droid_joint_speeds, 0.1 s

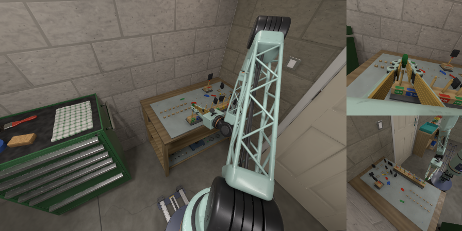R joints 50 62 140 -49 -89 -19, 653 -348 186, 97 2 -25, 3 -100 5, 19. Torso joints 187. Base. Camera 52 171 860, 63 -34 -70, -48 -88 0

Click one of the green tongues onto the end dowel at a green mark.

[0.00, 0.14, -0.03, -0.03, -0.23, 0.05, 1.00, 0.001, 0.000, 0.000, 0.00]
